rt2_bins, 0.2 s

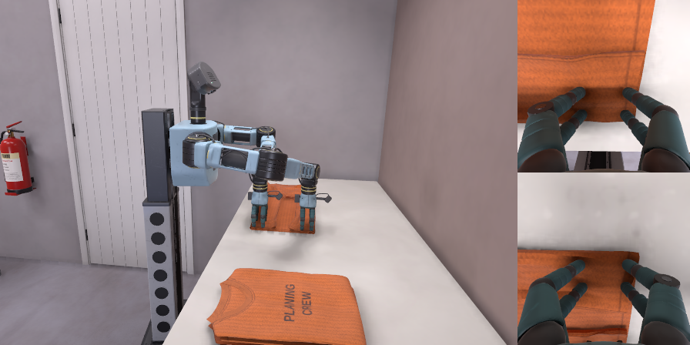R 491 -129 19, 0 0 -100, -19 -98 0, 49, tips 18 -33 131, 19 33 131, -19 33 131, -19 -33 131. L 302 -92 19, 0 0 -100, -19 -98 0, 49, tips 18 33 131, 19 -32 131, -19 -33 131, -19 33 131. Base. Camera 213 -1352 544, 6 97 -24, 100 -6 1

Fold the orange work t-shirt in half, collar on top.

0 128 128 127 128 128 128 143 128 128 128 128 128 128 128 128 128 128 128 128 128 128 127 128 128 128 142 128 128 128 128 128 128 128 128 128 128 128 128 128 128 128
